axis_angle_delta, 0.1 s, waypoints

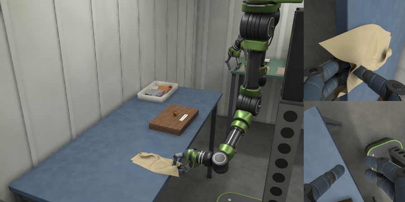R 278 -509 1129, -1 0 -100, -95 30 1, 30, tips 0 -24 146, 12 23 147, -12 23 147. L 354 471 882, 76 -7 -64, 64 -5 77, 0, tips 0 5 142, 12 -8 146, -12 -8 145. Base. Camera -38 1556 1690, 40 -84 -38, -91 -42 -1

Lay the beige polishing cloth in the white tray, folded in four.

right position: 0.0 -0.1 0.0; rotation: -0.67 0.67 0.34 0.3; gripper: 3.0; thumb: 0.0 0.0 0.0; index: 0.0 0.0 0.0; middle: 0.0 0.0 0.0
left position: 0.9 -0.1 2.9; rotation: 0.10 1.00 -0.01 5.6; thumb: 0.0 -0.8 -0.4; index: 0.0 1.0 -0.5; middle: 0.0 0.7 -0.3
base: -0.1 0.1 0.0
